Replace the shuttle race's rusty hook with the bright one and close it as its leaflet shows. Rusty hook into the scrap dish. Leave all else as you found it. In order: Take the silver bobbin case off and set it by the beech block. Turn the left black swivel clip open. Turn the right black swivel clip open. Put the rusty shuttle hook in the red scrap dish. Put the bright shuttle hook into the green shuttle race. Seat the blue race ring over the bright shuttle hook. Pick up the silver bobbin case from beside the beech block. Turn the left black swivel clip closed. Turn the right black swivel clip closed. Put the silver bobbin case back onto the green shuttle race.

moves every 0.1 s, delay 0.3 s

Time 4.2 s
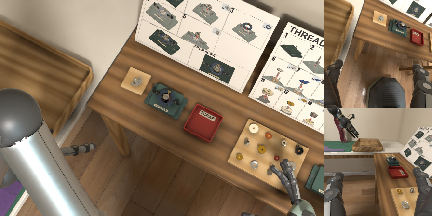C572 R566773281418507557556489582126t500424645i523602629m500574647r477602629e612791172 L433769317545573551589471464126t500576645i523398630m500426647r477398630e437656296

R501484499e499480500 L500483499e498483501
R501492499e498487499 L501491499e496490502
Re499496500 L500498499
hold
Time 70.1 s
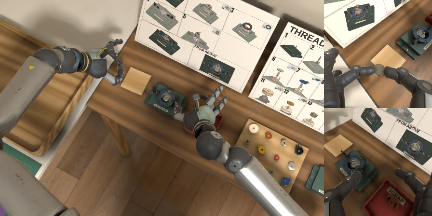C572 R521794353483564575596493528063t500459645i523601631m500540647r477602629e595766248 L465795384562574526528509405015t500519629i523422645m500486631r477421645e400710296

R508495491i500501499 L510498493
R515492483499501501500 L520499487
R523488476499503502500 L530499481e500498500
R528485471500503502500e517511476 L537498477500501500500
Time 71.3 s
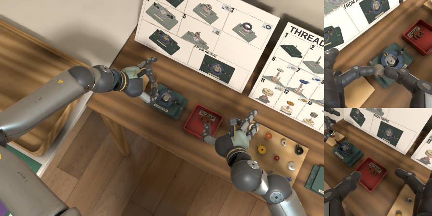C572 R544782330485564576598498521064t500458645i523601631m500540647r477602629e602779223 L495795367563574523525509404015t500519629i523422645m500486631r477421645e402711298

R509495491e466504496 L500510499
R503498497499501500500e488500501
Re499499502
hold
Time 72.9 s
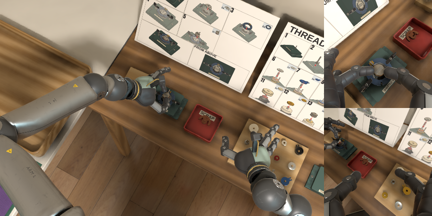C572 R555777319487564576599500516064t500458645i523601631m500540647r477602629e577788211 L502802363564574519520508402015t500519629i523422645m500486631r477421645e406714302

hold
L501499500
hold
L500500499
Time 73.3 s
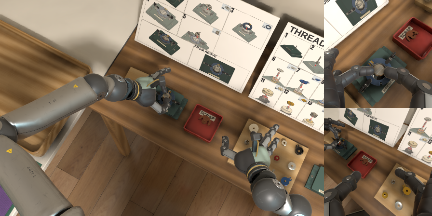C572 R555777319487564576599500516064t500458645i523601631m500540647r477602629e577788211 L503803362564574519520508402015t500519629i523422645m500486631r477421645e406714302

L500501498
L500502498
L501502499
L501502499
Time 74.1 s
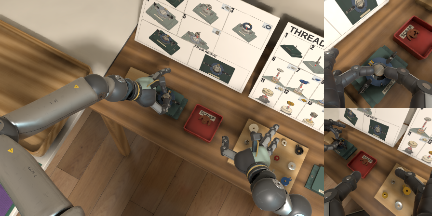C572 R555777319487564576599500516064t500458645i523601631m500540647r477602629e577788211 L503804363564574519520508402015t500519629i523422645m500486631r477421645e406714302

hold
L501499499500501500500
L501499499500502500500
L501499499500503500500
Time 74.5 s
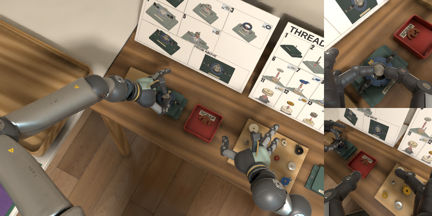C572 R555777319487564576599500516064t500458645i523601631m500540647r477602629e577788211 L502805363564574519520508402015t500519629i523422645m500486631r477421645e407715302

L501500499
L501500499501499500500
L501500499501497500500
L501500498500496500500
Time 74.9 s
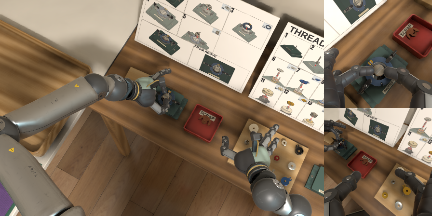C572 R555777319487564576599500516064t500458645i523601631m500540647r477602629e577788211 L502805363565574517517508402015t500519629i523422645m500486631r477421645e407715303

L501501499500496500500
L501502499500497500500
L501503499
L501504499
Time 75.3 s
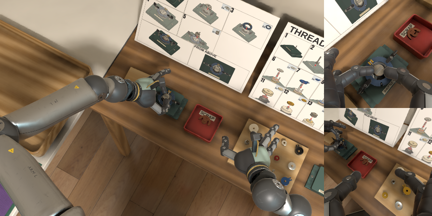C572 R555777319487564576599500516064t500458645i523601631m500540647r477602629e577788211 L502805363565574519519509402015t500519629i523422645m500486631r477421645e407715302

L501505499500502501500
L501507499
L500509499500501500500
L500510498
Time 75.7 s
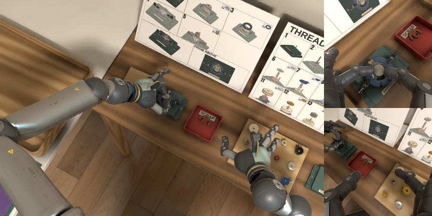C572 R555777319487564576599500516064t500458645i523601631m500540647r477602629e577788211 L502805363564574522523509403015t500519629i523422645m500486631r477421645e406715302

L500511499
L500512499
L500513499
L500513499
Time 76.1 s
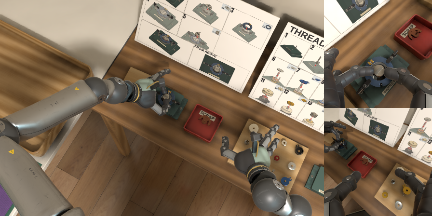C572 R555777319487564576599500517064t500458645i523601631m500540647r477602629e577788211 L503806363565573521521509403016t500519628i523422645m500486630r477421645e407716302

L500500500500500500500
L500500499499500501500
hold
hold
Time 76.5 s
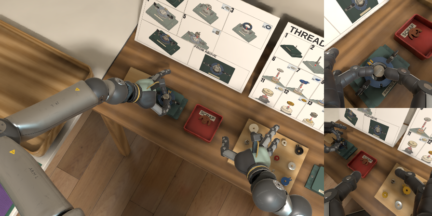C572 R555777319487564576599500517064t500458645i523601631m500540647r477602629e577787211 L503806363565573521521509403016t500519627i523422645m500485629r477421645e407716303

L501501499501500500500
hold
Lt500492497m500512494r500501500
L501500499500500501500t500497499m500504498
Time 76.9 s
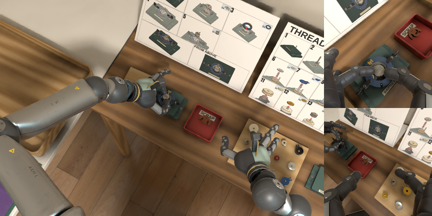C572 R555777320487564575599500516064t500458645i523601631m500540647r477602629e577788211 L503806363565574520521508403015t500519628i523422645m500486630r477421645e407716302

Lt500501500m500500501r500499500
L501499499m500499500r500499500
L500496499m500499500
L500487498
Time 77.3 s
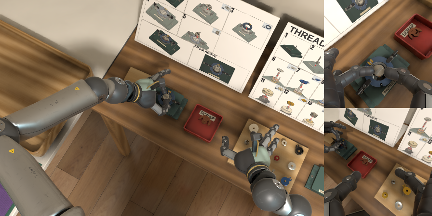C572 R555777319487564576599500516064t500458645i523601631m500540647r477602629e577788211 L503806363564574520521509403015t500519628i523422645m500486630r477422645e407716302

L499477498t500502500i500498499m500498500r500499499
L490469497499499498500t500505500i500488494m500494500r500488493
L479466495498498496500t500508501i500483491m500490500r500486492
L468467494498496495500t500509501i500486492m500489500r500486492
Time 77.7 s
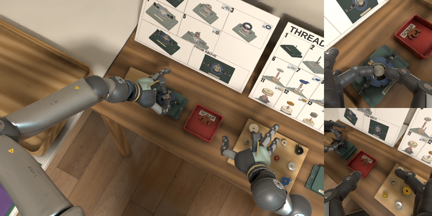C572 R555777320487564575599500516064t500458645i523601631m500540647r477602629e577788211 L503804362564574520521509403017t500520628i523422645m500485630r477421645e406715302

L464472493498495494500i500488491r500489492
L463475493498495494500t500504501i500492494r500490492
L465477493498496494500t500501500i500493494
L472481494499497495500r500495496
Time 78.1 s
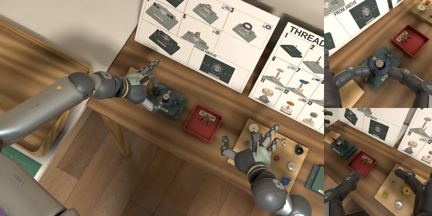C572 R555777319487564576599500517064t500458645i523601631m500540647r477602629e577788211 L494790361567571521525506403032t500526629i523407637m500477630r477408638e398709293

L482486495499498496500
L491492498
Li500499499
L500499499
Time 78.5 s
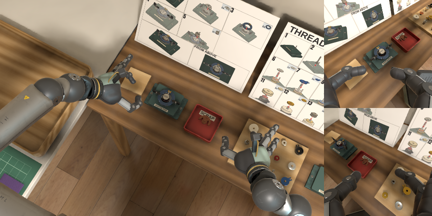C572 R555777319487564576599500516064t500458645i523601631m500540647r477602629e577788211 L479781358571566524531501405039t500530629i523399630m500472630r477399630e389705280

hold
hold
hold
hold
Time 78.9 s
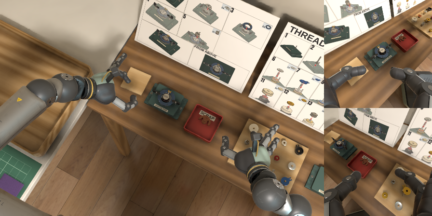C572 R555777320487564576599500516064t500458645i523601631m500540647r477602629e577788211 L477779358572565525532500405039t500529629i523398629m500472630r477398629e388704278

hold
hold
hold
hold
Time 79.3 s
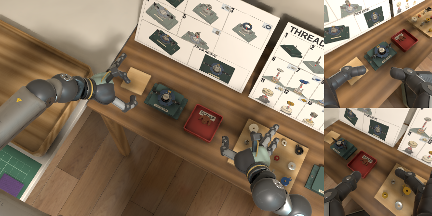C572 R555777319487564576599500516064t500458645i523601631m500540647r477602629e577788211 L477779358572565525532500405039t500529629i523398629m500472630r477398629e387704278

hold
hold
hold
hold
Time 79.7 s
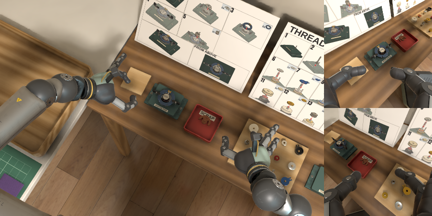C572 R555777319487564576599500516064t500458645i523601631m500540647r477602629e577788211 L477779358572565525532500405039t500529629i523398629m500472630r477398629e387704278

done
